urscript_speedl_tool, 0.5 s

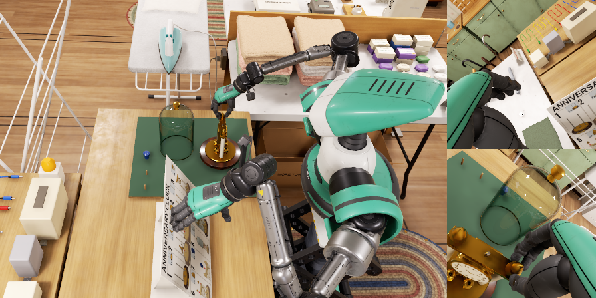R 81 1150 1243, 1 100 0, -100 1 -3, 12, tips 14 33 124, 24 61 126, 6 58 125, -10 40 57, -22 40 52. L 13 845 563, 0 100 0, 100 0 4, 96, tips 15 12 123, 21 -106 124, 4 -106 125, -13 -107 122, -28 -104 102. Base. Camera 1336, 5 73 68, 100 -7 0

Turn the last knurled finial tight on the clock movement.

speedl(in_tool([0.001, 0.002, 0.001, 0.00, 0.01, 1.82]), a=5) # right
rq_move(255) # right
set_thumb([0.002, 0.000, 0.000]) # right
set_index([-0.001, -0.002, -0.001]) # right
set_middle([0.000, 0.000, 0.000]) # right
set_ring([0.001, 0.003, -0.002]) # right
set_little([-0.001, 0.002, -0.002]) # right
speedl(in_tool([0.000, 0.000, 0.000, 0.00, 0.00, 0.00]), a=5) # left
rq_move(0) # left
set_thumb([0.000, 0.000, 0.000]) # left
set_index([0.000, 0.000, 0.000]) # left
set_middle([0.000, 0.000, 0.000]) # left
set_ring([0.000, 0.000, 0.000]) # left
set_little([0.000, 0.000, 0.000]) # left
set_base([0.000, 0.000, 0.000])
